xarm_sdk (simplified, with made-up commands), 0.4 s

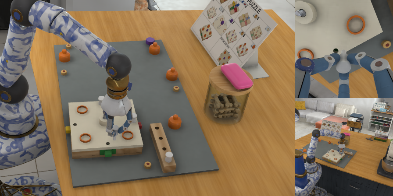R 346 -290 120, 1 0 -100, 35 -94 1, 14, tips 0 -16 146, 12 7 146, -12 7 146. Base. Camera 17 -1304 1152, 30 71 -64, 94 -32 9
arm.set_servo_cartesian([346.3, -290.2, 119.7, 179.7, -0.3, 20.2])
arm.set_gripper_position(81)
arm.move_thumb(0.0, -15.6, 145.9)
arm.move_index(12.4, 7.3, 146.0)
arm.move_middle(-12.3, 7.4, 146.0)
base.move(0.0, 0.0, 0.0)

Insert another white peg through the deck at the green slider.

arm.set_servo_cartesian([327.5, -284.3, 105.9, 180.2, 0.2, 20.2])
arm.set_gripper_position(1)
arm.move_thumb(0.0, -3.5, 139.6)
arm.move_index(-2.9, -1.5, 136.8)
arm.move_middle(3.0, -1.4, 136.9)
base.move(0.2, 0.2, 0.0)
